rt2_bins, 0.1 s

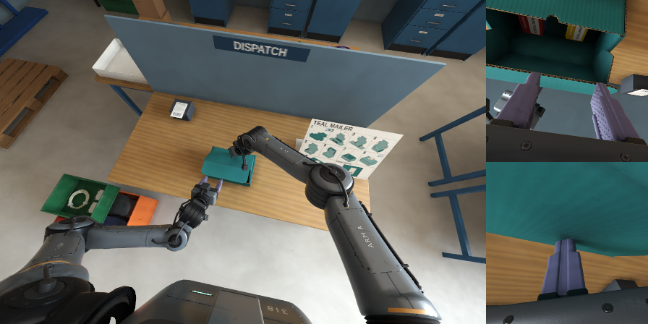R 556 116 937, 19 33 -93, -57 80 17, 0. L 370 175 1009, 74 -4 -67, 5 100 0, 60. Base. Head 10 69. Camera 215 10 1721, 36 6 -93, 18 -98 0

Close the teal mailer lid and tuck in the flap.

0 129 127 128 128 128 128 255 132 128 124 128 128 128 93 128 128 128 128 128
